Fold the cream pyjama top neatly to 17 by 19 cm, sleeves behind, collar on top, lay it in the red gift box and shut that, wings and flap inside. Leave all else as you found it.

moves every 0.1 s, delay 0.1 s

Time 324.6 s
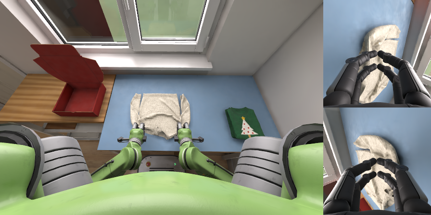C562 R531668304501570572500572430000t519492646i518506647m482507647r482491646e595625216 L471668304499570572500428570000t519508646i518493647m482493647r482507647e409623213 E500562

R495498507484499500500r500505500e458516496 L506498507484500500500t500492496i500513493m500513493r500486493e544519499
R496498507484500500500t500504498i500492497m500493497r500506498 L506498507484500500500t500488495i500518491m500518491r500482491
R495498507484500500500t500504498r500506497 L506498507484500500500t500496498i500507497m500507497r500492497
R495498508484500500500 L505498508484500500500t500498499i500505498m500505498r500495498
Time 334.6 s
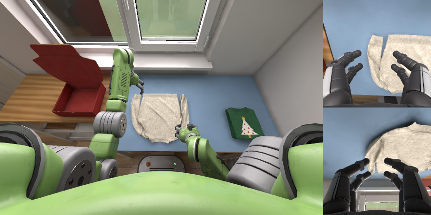C562 R534660298499583556400500498033t518475646i518524647m482524647r482476646e584629207 L458657362500600500600500502072t519544646i518455647m482456647r482544647e454607286 E500562

R500500499e503490500 L499499500
Re503492499
hold
Rt500502500i500497500m500497500r500502500 Lt500497500i500503500m500503500r500498500
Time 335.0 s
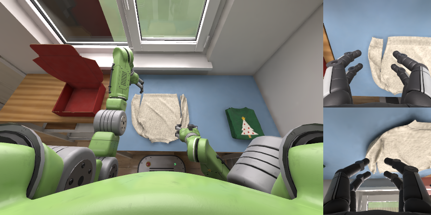C562 R534660298500583556400500500033t518475646i518524647m482524647r482476646e584627207 L457657363500600500600500500072t519544646i518455647m482456647r482544647e454607287 E500562

R500499503500498499500t500504499i500494499m500495499r500505499 L500500500500498500500t500491500i500509500m500508500r500492500
R501498507499496498500t500513496i500481494m500481494r500518494 L500501500500496500500t500488500i500512500m500512500r500488500
R502497511498494497500t500501500i500497500m500498500r500502500 L500502500500494500500t500488500i500512500m500512500r500488500
R502496514497492496500t500508498i500489496m500488496r500511497 L499502500500491500500t500488500i500512500m500512500r500488500
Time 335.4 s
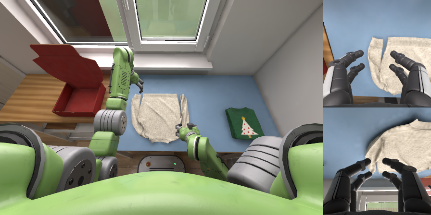C562 R534660300499583556400501497020t518481645i518517645m482517645r482483645e581628206 L457657363500600500600500503057t519536646i518463647m482463647r482538647e454607287 E500562

R502496518496490495500t500495502i500509503m500508503r500492503 L499503500500489500500t500489500i500512500m500512500r500487500
R503496522495489494500m500508502 L500504501500487500500t500496499i500507498m500507498r500493498
R503495525495487493500 L500505501500485500500t500486496i500521493m500521493r500479493
R504495528495485492500m500504501 L500505502500484500500t500499500i500503500m500503500r500497500
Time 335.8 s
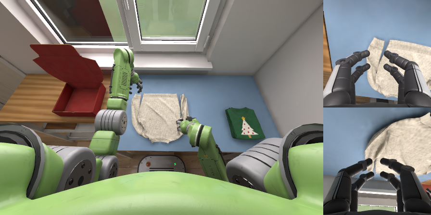C562 R535659308498586551402507483021t518481646i518518646m482517646r482482646e566633211 L457659364500600500598500519031t519523646i518476646m482476646r482524647e454609288 E500562

R504496528495484492500 L500506502500483500500t500492498i500510497m500511497r500488497
R504497528494484492500 L500506501501483500500t500505502i500493503m500493503r500507503
R504498527494485492500 L500505501501484500500
R503498527495485492500 L500505501500484500500i500493503
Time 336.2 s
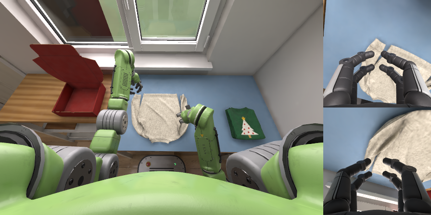C562 R537657320497591542410516460026t518479646i518521647m482521647r482479646e555636227 L457662365500600500590500543015t519516645i518486644m482486644r482514644e454611289 E500562

R503498527495485493500 L500505502500483500500
R503498527494485493500 L500505502500483500500
R502499526494484493500 L500506501500484500500
R502500526495484494500 L500505501500483500500
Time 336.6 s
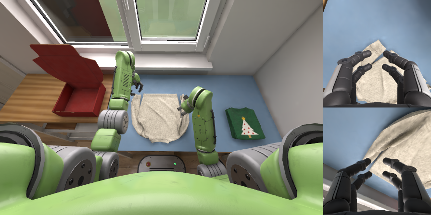C562 R538657332499594533423520439026t518479646i518521647m482521647r482479646e551634244 L457664366500600500577500564026t519521646i518479646m482479646r482521646e454613290 E500562

R503501526495484496500 L500505501501483500500
R503503525494483497500 L500505501501483500500
R502506525494483497500 L500505501500484500500
R502508525495484497500 L500505502500484500500
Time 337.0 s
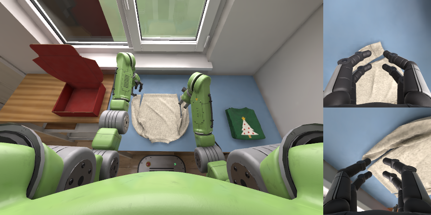C563 R540658343498597524442518420026t518479646i518521647m482521647r482479646e549630259 L458667367500600500558500582026t519521646i518479647m482479646r482521646e454615290 E500562

R502510525495484498500 L500506502500483500500
R502511525494483498500 L500505501500483499500
R502512524494483497500 L500505501500484499500
R502513524495484497500 L500505501500484500500
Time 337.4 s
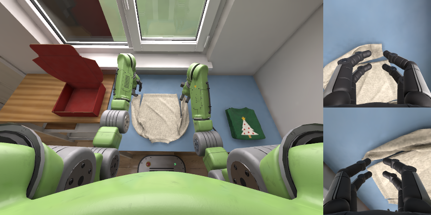C563 R540663354497599513465512407026t518479646i518521647m482521647r482479646e549626273 L457669368500600500535500594026t519521646i518479647m482479646r482521646e454617291 E500562

R502514522496485498500 L500505501500484500500
R501513519496486498500 L500504501500486500500
R501512516496489498500 L500503501500488500500
R500510513497491498500 L500502500501491500500
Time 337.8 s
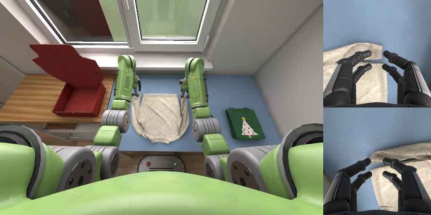C563 R541669364498600504488504401026t518479646i518521647m482521647r482479646e548621285 L457672369500600499512500599026t519521646i518479647m482479646r482521646e454618292 E500562

R500507510498493499500e499489514 L500502499501493500500e500503500
R500505506499495499500e499491511 L500501499500495500500
R501502503500497500500e500496506 L500500499500497500500
Re500500503 L500500499
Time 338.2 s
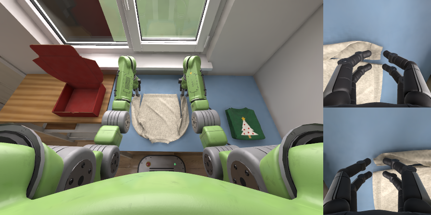C563 R541673369500600500499500400026t518479646i518521647m482521647r482479646e547618292 L458674369500600500501500600026t519521646i518479647m482479646r482521646e454620292 E500562

hold
hold
R500501498 L500501499
R501504497 L500504499
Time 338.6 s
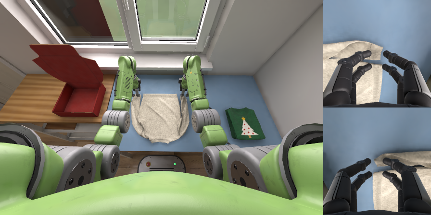C563 R541673369500600500500500400026t518479646i518521647m482521647r482479646e547618292 L457673369500600500500500600026t519521646i518479647m482479646r482521646e454620292 E500562

R502508496 L500508498
R503510495 L501510498
R504511495 L500510498
R504511495 L500510498
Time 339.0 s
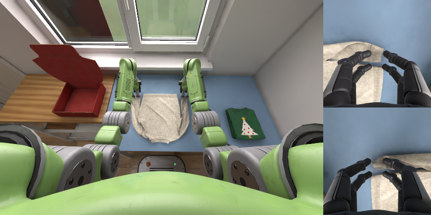C563 R542677368500600500500500400026t518479646i518521647m482521647r482479646e548619291 L458677369500600500500500600026t519521646i518479647m482479646r482521646e454621291 E500562

R504511495 L500511498
R503511495 L501510499500500501500
R502509496 L500508499
R502506497501500499500 L500505499500500500500
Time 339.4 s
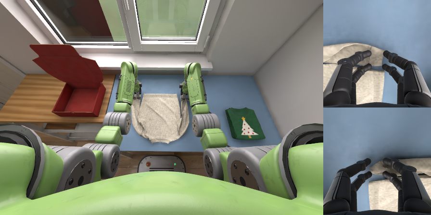C563 R544682366500600500500500400026t518479646i518521647m482521647r482479646e549622289 L458682369500600500500500600026t519521646i518479647m482479646r482521646e455622291 E500562

L500503498
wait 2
Rm500502501
Rt500502500i500497500m500499501r500502500 Lt500498500i500502500m500501500r500498500
R501501499500500500500t500504500i500495500m500496501r500505500 L500501499t500496500i500504500m500504500r500495500
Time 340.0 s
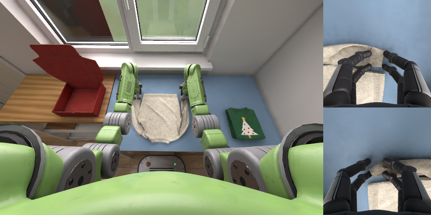C563 R544683366500600501500501400026t518479646i518521647m482520646r482479646e549623288 L458683369500600500500500600026t519521646i518480646m482480646r482521646e455623291 E500562

Rt500504500i500495499 Lt500496500
Rt500504500i500494500m500495500r500505500 L500502499t500496500i500504500r500495500
Rt500504500i500495500m500495500r500505500 L500502500t500496500i500505500m500504500r500495500
Rt500504500i500495500m500494500r500505500 Lt500496500r500495500
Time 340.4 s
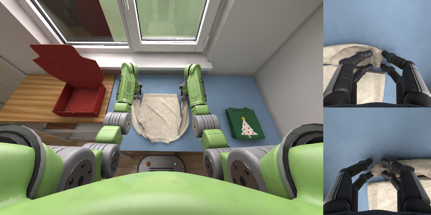C562 R544683366500600500500500400017t518483646i518516646m482518647r482484646e549623289 L458683369500600500500500600019t519517646i518482646m482482646r482516647e455623292 E500562

Rt500504500i500495500m500499500r500505500 Lt500496500i500505500m500504500r500495500
Rt500504500i500495500r500505500 Lt500496500i500501500m500504500r500495500
Rt500504500i500495500r500505500 Lt500496500m500505500r500495500
Rt500504500i500495500r500505500 Lt500496500r500495500
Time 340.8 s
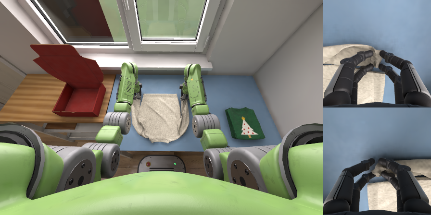C562 R544683366500600500500500400005t518489646i518510647m482517647r482489647e549623289 L458683369500600499500501600013t519512646i518483647m482484647r482511647e455623292 E500562

Rt500504500i500495500r500505500 Lt500496500m500501500r500494500
Rt500504500i500495500r500505500 L500502500t500495500r500494500
Rt500505500i500494500r500506500 Lt500495500r500494500
R500502500t500505500i500494499m500499500r500506500 Lt500495500r500495499
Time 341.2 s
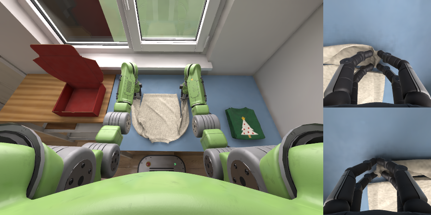C562 R544683366500600500500500400000t518492647i518506648m482517647r482494647e549623289 L458683369500600499500501600008t519507647i518483647m482484647r482505647e455623292 E500562

Rt500507499m500499500 Lt500495500
Rt500506497i500490495m500494498r500507496 Lt499490494i500517493m500518493r500482490
Rt500516492i500476487m500479492r500520488 Lt499480487i500533483m500534482r500468478
Rt500525484i500462474m500465482r500533476 Lt500473480i500543472m500544471r500459466
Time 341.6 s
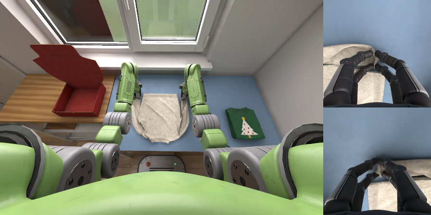C562 R544683366500600500500500400000t519494648i518506649m482518647r482499647e549623289 L458683369500600500500500600000t519501646i518484646m482485647r482501647e455623292 E500562

R500502500t500532478i500454464m500457473r500540467 Li500542473
Lt500474481m500543472r500460467
Rt500530479
R500503500
L500502500
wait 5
R500502500
hold
hold
R500503499
hold
hold
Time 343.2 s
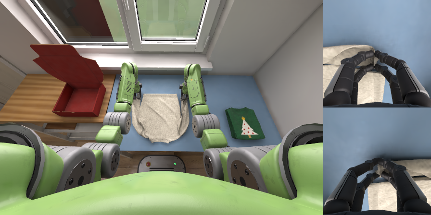C562 R544683366500600501500501400000t519496646i518505648m482516646r482500646e549623289 L458683369500600500500500600000t519500645i518485646m482485646r482500646e455623292 E500562

hold
hold
hold
hold
hold
hold
hold
hold
hold
hold
hold
hold
hold
hold
hold
hold
hold
hold
hold
hold
hold
hold
R500504500
hold
R500503499
L500503500
hold
L500502499
hold
L500502500
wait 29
R500498499 L500496499
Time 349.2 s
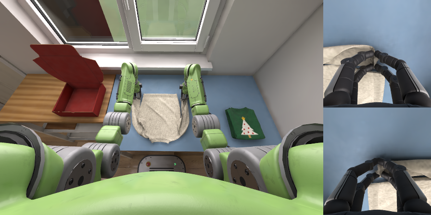C562 R544683366500600501500501400000t519496646i518505648m482516646r482500646e549623289 L458683369500600500500500600000t519500645i518485646m482485646r482500646e455623292 E500562

R500491498 L500489498
R500481497 L500480496
R499473494500500500500 L501472493
R499469492 L502468490
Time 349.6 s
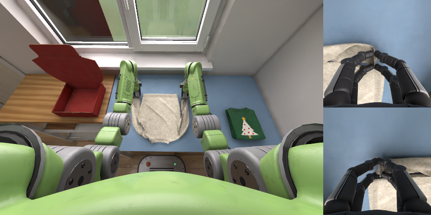C563 R544678365500600501500501400000t519496646i518505648m482515646r482500646e549622287 L458677367500600500500500600000t519500645i518486646m482485646r482500646e454622290 E500562

R498469491 L502468489
R498471491 L502470490
R497473490499499501500 L503472489500501499500
R495474488499499504500 L505474487500501497500
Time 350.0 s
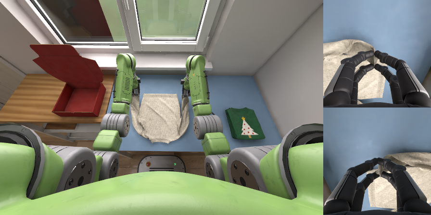C563 R543666362500600501500501400000t519496646i518505648m482515646r482500646e548618286 L458666364500600500500500600000t519500645i518486646m482485646r482500646e455619288 E500562

R493475487500498506500 L508476486500502495500
R490477485500497506500 L512477484500503494500
R486478483500497506500 L516478482499503493500
R482480481499497506500 L520480481499503493500
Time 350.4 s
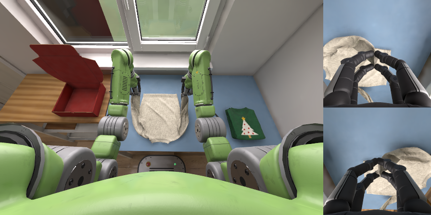C563 R539655356492600501504501400000t519496646i518505648m482515646r482500646e549615282 L463654357508600501504499600000t519500645i518486646m482485646r482500646e454616283 E500562

R480481481499497507500 L522482480500503494500
R480483481500498506500 L523484480500502494500
R481486481500498505500 L522486482500502494500
R485490485500498504500 L518491485499502496500
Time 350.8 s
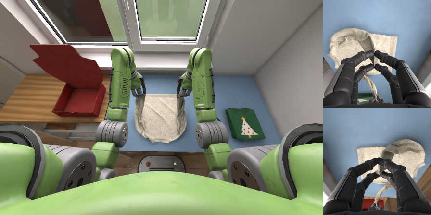C563 R530647348483599501507502400000t519496646i518505648m482515646r482500646e548612276 L473646349517599501507498600000t519500645i518486646m482485646r482500646e456613277 E500562

R489494490499499503500 L512494489499501497500
R494497495499499502500 L506497494
R498499498e501492496 Le500486495
hold
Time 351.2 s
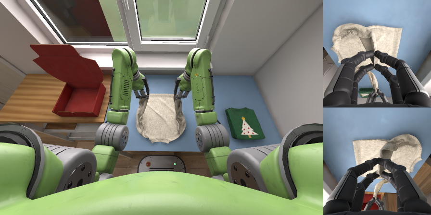C562 R526644344480598500509502400000t519496646i518505648m482515646r482500646e548611273 L478644345520598500508498600000t519500645i518486646m482485646r482500646e456612275 E500562

hold
hold
hold
hold
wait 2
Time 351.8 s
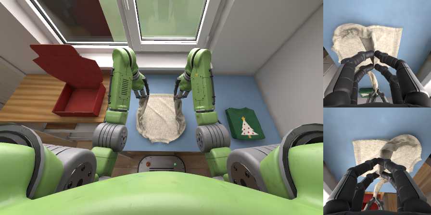C563 R526644344479598500509501400000t519496646i518505648m482515646r482500646e548610273 L477644345520598500508498600000t519500645i518486646m482485646r482500646e456609273 E500562

hold
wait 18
R497500500 L504501501
R492502502500500501500e498501504 L507502503501501499500
R488503505501499501500e497500505 L511504505
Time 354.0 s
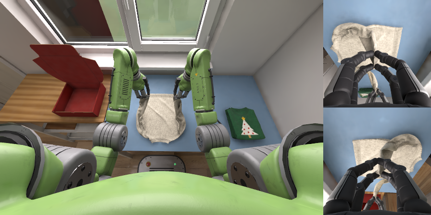C562 R525645345479598500509501400000t519496646i518505648m482515646r482500646e548610273 L479644346521598500508498600000t519500645i518486646m482485646r482500646e456609274 E500562

R485505507501499501500e495504508 L515506507500501498500e502503505
R482506509501499502500 L518507510501502498500
R480509510501498503500 L518509511501502498500
R483511511501498503500 L516511511501502497500
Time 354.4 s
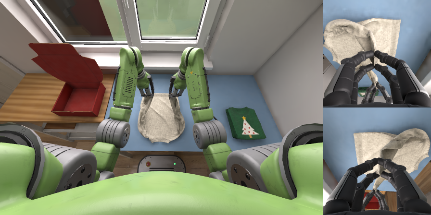C562 R518646348477597500511502401000t519496646i518505648m482515646r482500646e546611276 L485646350523597500511497599000t519500645i518486646m482485646r482500646e458609277 E500562

R488512511501498502500 L512512510501502497500
R493512510 L507512510501502498500
R497513509501499501500 L503513510
R499515509 L502515510501501500500
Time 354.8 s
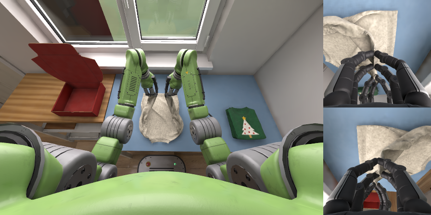C563 R513652353475597500513503401000t519496646i518505648m482515646r482500646e544614281 L490652355526597500514496599000t519500645i518486646m482485646r482500646e460612281 E500562

R499516509 L501517509
R499517509501499501500 L501518509
R500519509 L500519510501501499500
R500520509 L500520509
